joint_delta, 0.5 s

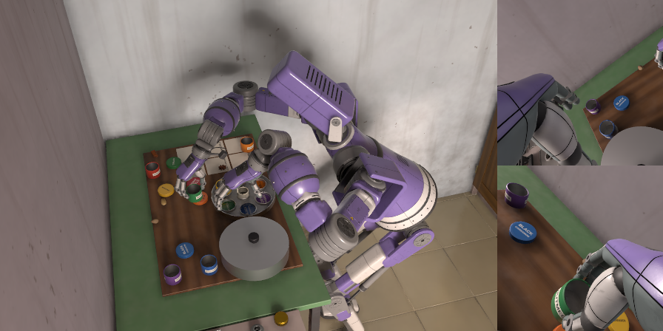R joints 120 41 -80 104 66 -73 44, 579 -89 106, -4 -1 -100, 94 35 -4, 45, tips 15 14 124, 24 74 125, 6 74 125, -10 41 57. L joints 151 55 -76 122 89 -98 66, 452 168 296, 0 0 -100, -100 0 0, 96, tips 15 12 123, 21 -106 124, 4 -106 125, -13 -107 122. Torso joints 327. Base. Camera 572 1262 1396, -10 -74 -67, -98 18 -5

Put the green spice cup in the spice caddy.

R506538504694510412641485t501520497i499491498m500489497r500502498 L498501498502498502501500 T502 B500500500
